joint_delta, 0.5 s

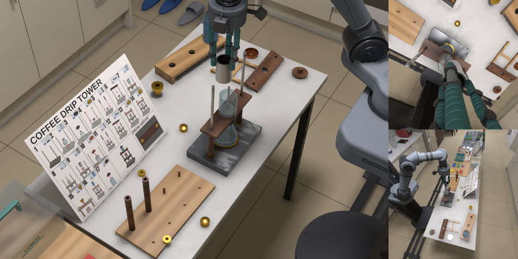R joints 24 -61 24 74 -30 99 -68, 510 167 345, 0 1 -100, 96 -27 0, 46. Torso joints 770. Base. Camera -74 1192 1369, 37 -55 -74, -83 -56 0

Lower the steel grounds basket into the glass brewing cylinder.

R526441480567521438560496 B500500500
